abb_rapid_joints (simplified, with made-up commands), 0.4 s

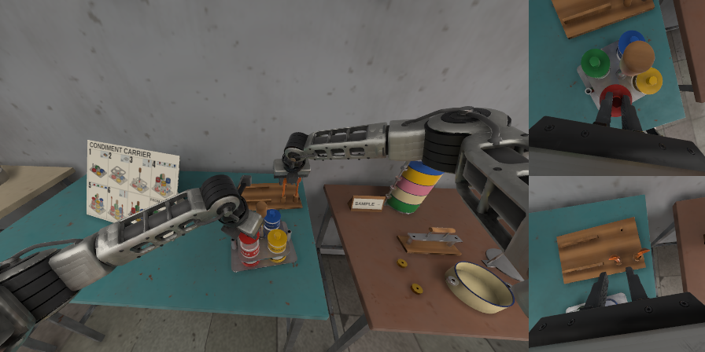R joints 95 35 -114 81 -107 57 65, 603 -215 153, 43 -7 -90, -16 -99 0, 32. L joints 59 14 -73 101 -130 86 34, 432 -47 138, 26 -25 -93, -69 -72 0, 16. Torso joints 469. Base. Camera 125 -20 557, 78 -18 -60, -23 -97 0
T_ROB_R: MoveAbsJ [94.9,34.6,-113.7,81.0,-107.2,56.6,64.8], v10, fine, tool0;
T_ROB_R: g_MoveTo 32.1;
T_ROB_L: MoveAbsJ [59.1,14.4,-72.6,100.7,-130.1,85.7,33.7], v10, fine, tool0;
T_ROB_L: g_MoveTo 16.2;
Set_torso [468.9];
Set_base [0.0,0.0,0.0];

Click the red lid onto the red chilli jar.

T_ROB_L: MoveAbsJ [57.5,14.5,-73.9,99.9,-131.9,83.7,33.6], v50, fine, tool0;
T_ROB_L: g_MoveTo 8.1;
